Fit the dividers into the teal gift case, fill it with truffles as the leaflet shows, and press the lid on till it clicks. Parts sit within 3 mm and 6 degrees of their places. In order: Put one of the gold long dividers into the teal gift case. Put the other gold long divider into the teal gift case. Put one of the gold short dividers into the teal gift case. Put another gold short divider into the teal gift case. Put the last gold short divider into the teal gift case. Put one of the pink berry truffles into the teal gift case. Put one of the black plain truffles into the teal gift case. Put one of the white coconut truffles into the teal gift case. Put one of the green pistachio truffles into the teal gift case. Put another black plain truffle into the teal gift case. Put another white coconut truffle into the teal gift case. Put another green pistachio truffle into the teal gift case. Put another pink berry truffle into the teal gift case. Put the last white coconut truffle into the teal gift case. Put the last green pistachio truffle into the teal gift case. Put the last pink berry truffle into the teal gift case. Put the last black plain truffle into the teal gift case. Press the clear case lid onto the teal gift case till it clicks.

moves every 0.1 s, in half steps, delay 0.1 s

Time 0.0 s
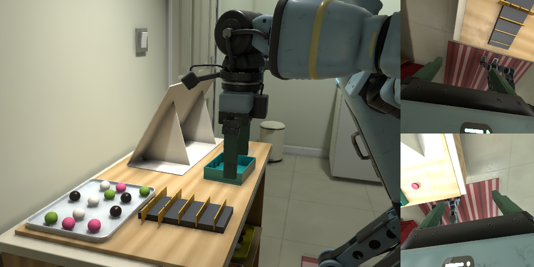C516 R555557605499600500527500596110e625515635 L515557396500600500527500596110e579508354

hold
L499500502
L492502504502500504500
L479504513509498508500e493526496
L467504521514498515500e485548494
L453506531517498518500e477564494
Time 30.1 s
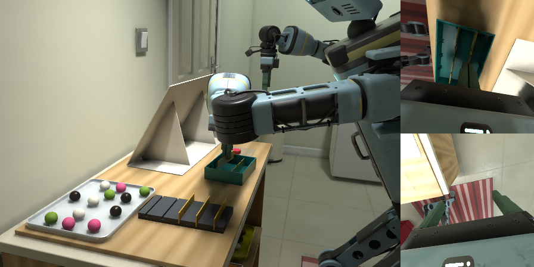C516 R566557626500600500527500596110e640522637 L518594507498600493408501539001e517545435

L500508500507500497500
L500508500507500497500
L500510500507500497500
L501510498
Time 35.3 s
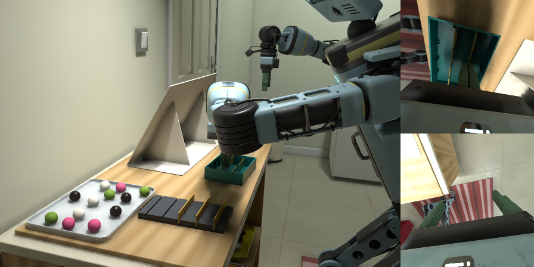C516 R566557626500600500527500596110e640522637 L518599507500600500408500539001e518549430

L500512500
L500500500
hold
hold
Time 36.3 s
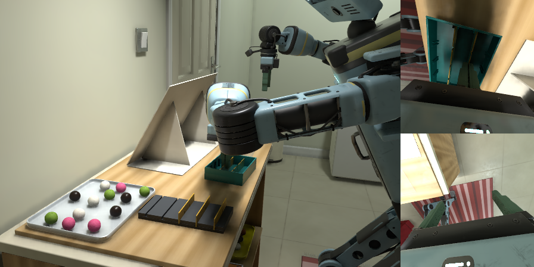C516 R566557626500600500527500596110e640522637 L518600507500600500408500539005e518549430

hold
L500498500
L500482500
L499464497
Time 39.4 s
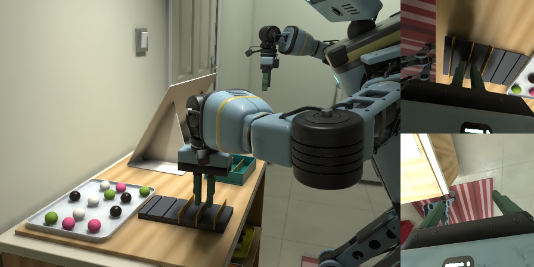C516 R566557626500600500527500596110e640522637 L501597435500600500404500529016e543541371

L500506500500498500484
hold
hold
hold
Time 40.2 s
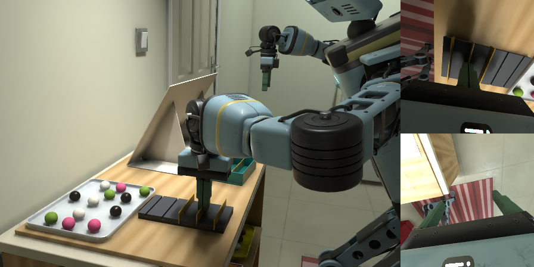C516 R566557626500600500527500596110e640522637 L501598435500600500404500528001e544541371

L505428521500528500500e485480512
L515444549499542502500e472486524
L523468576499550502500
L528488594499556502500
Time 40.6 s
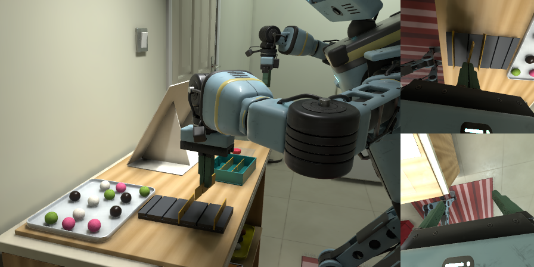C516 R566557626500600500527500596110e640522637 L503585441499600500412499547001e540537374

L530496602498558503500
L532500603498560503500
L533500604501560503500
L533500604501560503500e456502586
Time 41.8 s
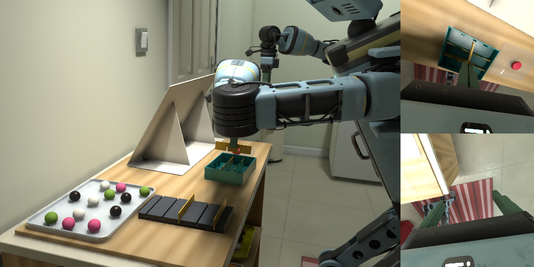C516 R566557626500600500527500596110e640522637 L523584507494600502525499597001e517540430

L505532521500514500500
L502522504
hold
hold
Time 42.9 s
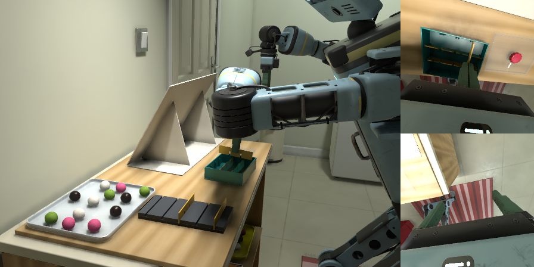C516 R566557626500600500527500596110e640522637 L525590513494600503538500592001e517543436

L503506499
L504506498
L503506499499500497500
L500508500497500493500
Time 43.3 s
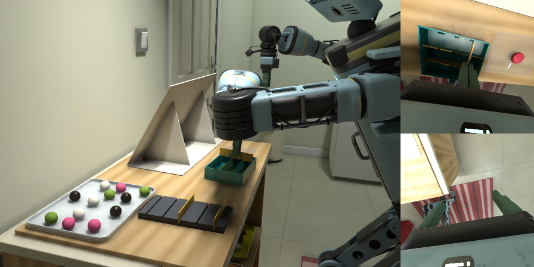C516 R566557626500600500527500596110e640522637 L526592513494600503538500592001e517544436

L500508500496500492500
L500510500497500493500
L499510502499500494500
L498512499
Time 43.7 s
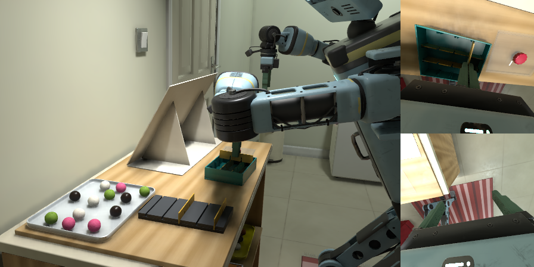C516 R566557626500600500527500596110e640522637 L526594514498600501538500592001e517545437

L500512500498500499500
L500512500
L500510500
L500510500
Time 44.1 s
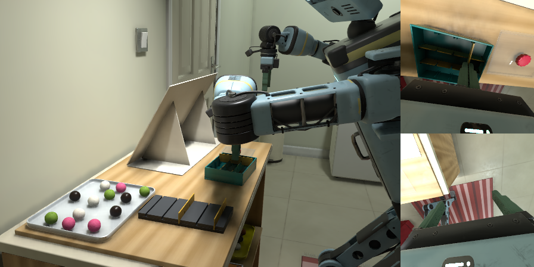C516 R566557626500600500527500596110e640522637 L526596514500600500538500592001e518546437

L500512500
L499512502
L499510502
L500510500
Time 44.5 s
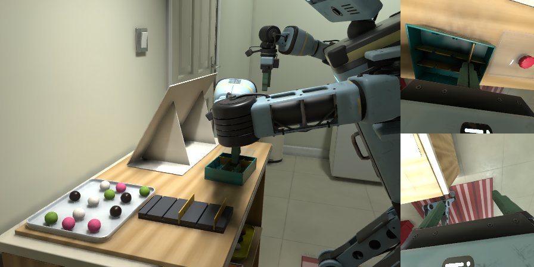C516 R566557626500600500527500596110e640522637 L526599514500600500538500592001e518548437

L501512498
L500512500
L500500500
hold
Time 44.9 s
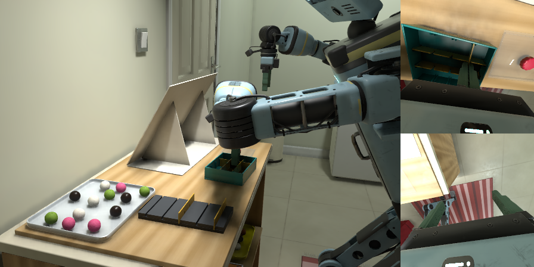C516 R566557626500600500527500596110e640522637 L526600514500600500538500592001e518549437

hold
hold
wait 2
L500500500500500500515
hold
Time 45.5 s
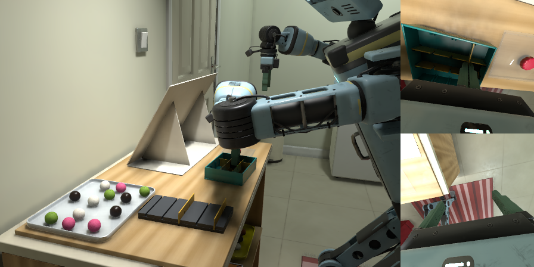C516 R566557626500600500527500596110e640522637 L526600514500600500538500592001e518549437

hold
hold
L500498500
L500484500
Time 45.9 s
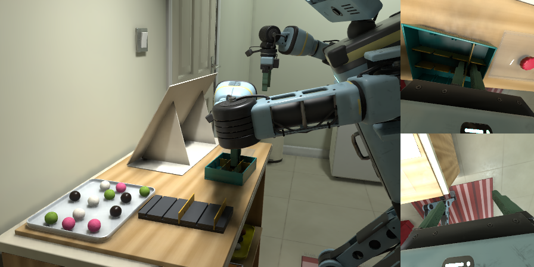C516 R566557626500600500527500596110e640522637 L526600514500600500538500592016e518549437

L500468500
L499446494500510500500
L496434481500522500500
L491446453500534500500
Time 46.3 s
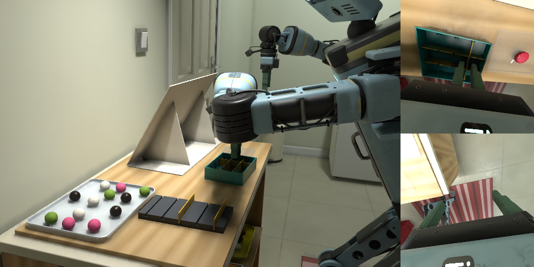C516 R566557626500600500527500596110e640522637 L525591513500600500543500590016e518545437

L485472425500542500500
L482490406500548500500
L481498396498550499500e513488395
L481500393498552499500
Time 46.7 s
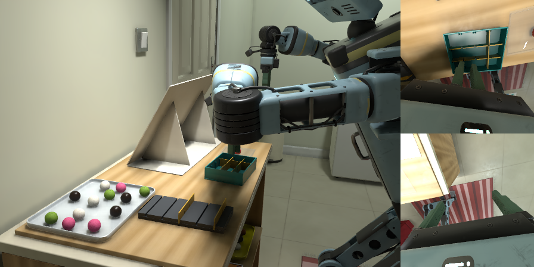C516 R566557626500600500527500596110e640522637 L522586495500600501570500571016e517541422

L479500392500554500500
L481502393500554500500
L481500393498554499500
L481500393497552501500
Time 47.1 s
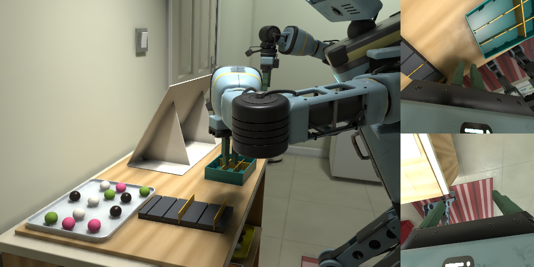C516 R566557626500600500527500596110e640522637 L518586472500600501593500538016e524539398

L479500392499552502500
L479500392500554500500e566478409
L481502393498554499500
L481510403498550499500
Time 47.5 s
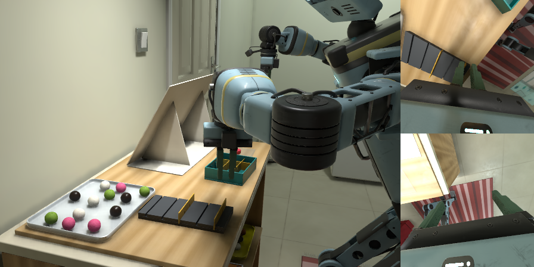C516 R566557626500600500527500596110e640522637 L514586448500600501600500499016e537536377

L484524417500544500500
L491532446499528502500
L497534476499512502500
L499522494500504500500
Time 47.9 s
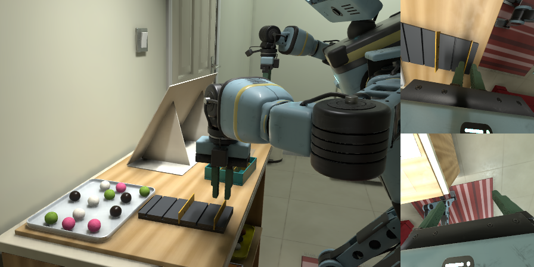C516 R566557626500600500527500596110e640523637 L511591433500600500596500472016e549535366

L498508499
hold
L500500500
hold
hold
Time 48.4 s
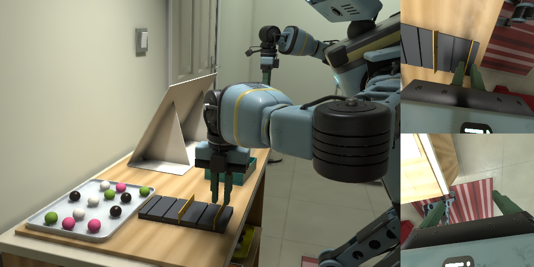C516 R566557626500600500527500596110e640523637 L511593432500600500596500472016e549536366

L502512501
L501524503
L499528502497502501500
L500526500
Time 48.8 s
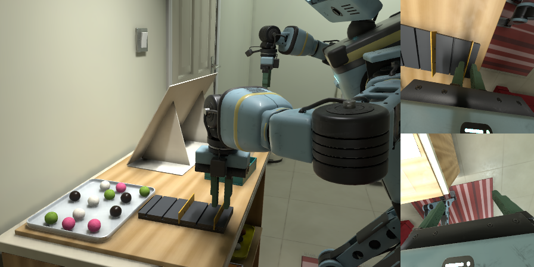C516 R566557626500600500527500596110e640523637 L511596433500600500596500472016e549537366

L502516501500500500500
L502506501502500501484
L500502500
L500500500500500500500
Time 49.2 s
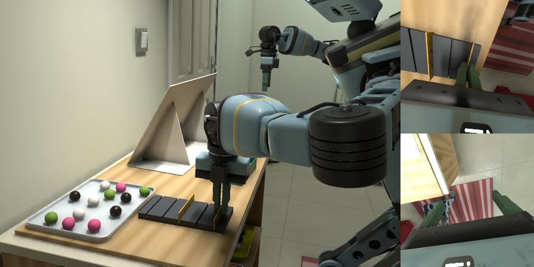C516 R566557626500600500527500596110e640523637 L511599433499600500596501471002e549538366

hold
L500498500
L500486500
L500468500500498500500
L499446504500488500500
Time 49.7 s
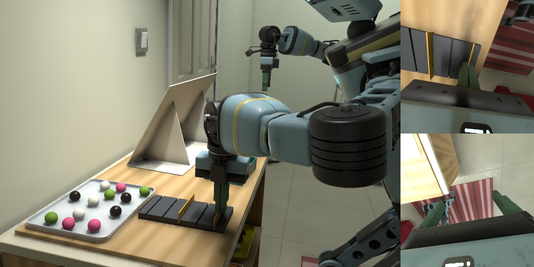C516 R566557626500600500527500596110e640523637 L511598433500600500596500471001e549538366

L501430513500478500500
L506440538502466501500
L510462564502458501500e458492534
L512484585503452499500e444498551
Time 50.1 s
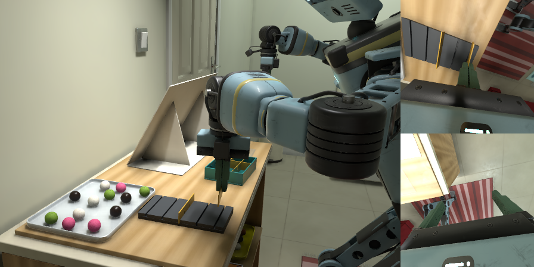C516 R566557626500600500527500596110e640522637 L511585437499600501599501487001e546535368

L513494598504446501500
L515500602504444501500
L517500603503444502500
L515500602503444502500
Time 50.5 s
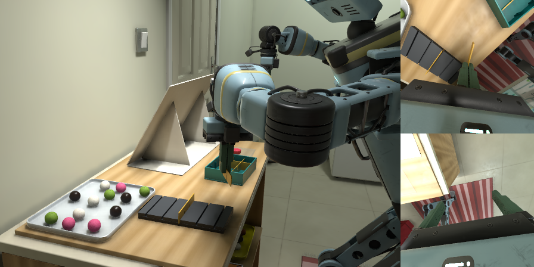C516 R566557626500600500527500596110e640523637 L514583457498600502597501525001e533536381

L515500602504444501500e450506592
L515500602504444501500e456504593
L515500602503446502500e462504600
L517500601503446502500e469506602
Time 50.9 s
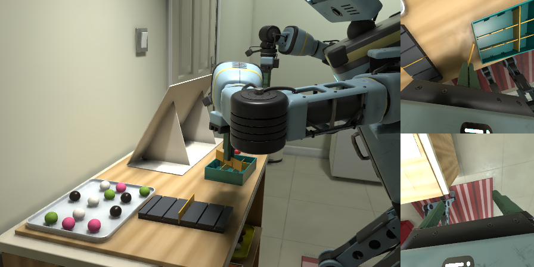C516 R566557626500600500527500596110e640522637 L518583479496600503578501563001e522538402

L516502598504446501500e478504601
L513512584504452501500
L510522564502464501500
L507530536502478501500
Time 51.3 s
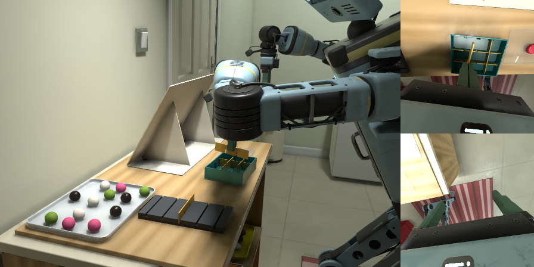C516 R566557626500600500527500596110e640522637 L521584500493600503548501588001e517539423

L502530516502490501500
L501520503
hold
hold
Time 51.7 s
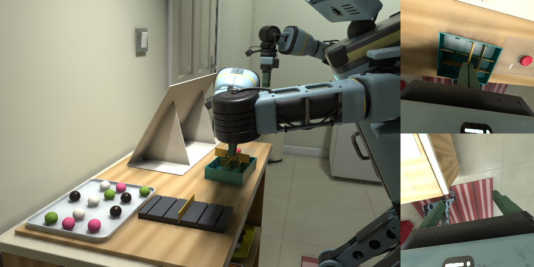C516 R566557626500600500527500596110e640522637 L522590505493600503538500592001e517543428

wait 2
L500502500
L500506500
L502510501501502498500
L503508499
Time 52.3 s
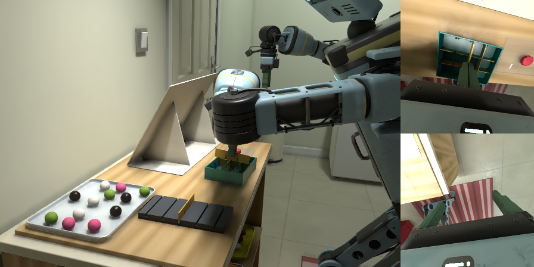C516 R566557626500600500527500596110e640522637 L522590505493600503538500592001e517543428

L504506498
L504506498498500499500
L501506498496500495500
L500508500496500492500
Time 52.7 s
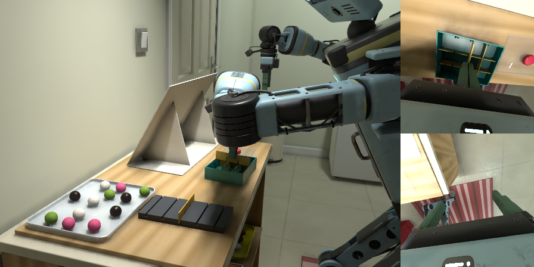C516 R566557626500600500527500596110e640522637 L522592505494600503539500592001e517544428

L500508500497500493500
L500510500499500494500
L499512502499500494500
L499512502
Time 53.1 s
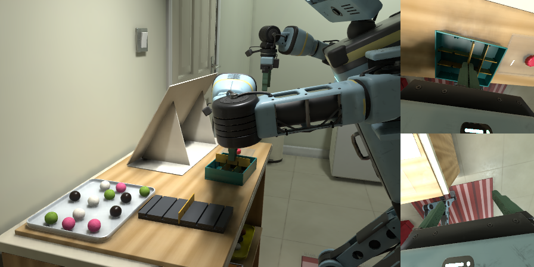C516 R566557626500600500527500596110e640522637 L522594505499600501539500592001e517546428

L500510500
L500510500
L498510499
L498512499
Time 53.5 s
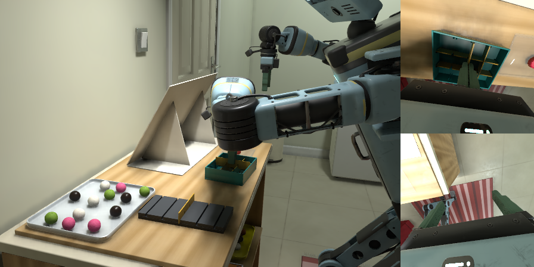C516 R566557626500600500527500596110e640522637 L522596505500600500539500592001e518547429

L500512500
L500512500
L500510500
L500510500
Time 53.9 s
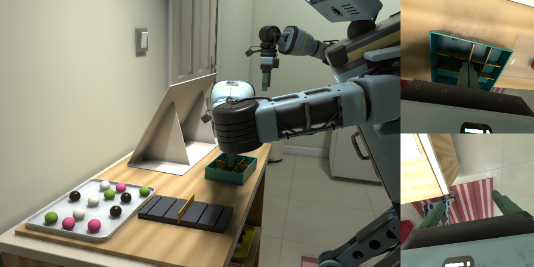C516 R566557626500600500527500596110e640522637 L522599505500600500539500592001e518548428

L500512500
L500512500
L500500500
hold
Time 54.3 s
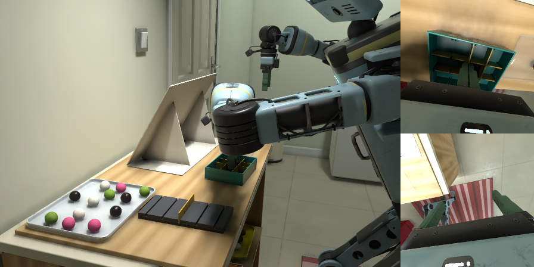C516 R566557626500600500527500596110e640522637 L522600505500600501539499592001e518549428

hold
hold
hold
hold
L500500500500500500515
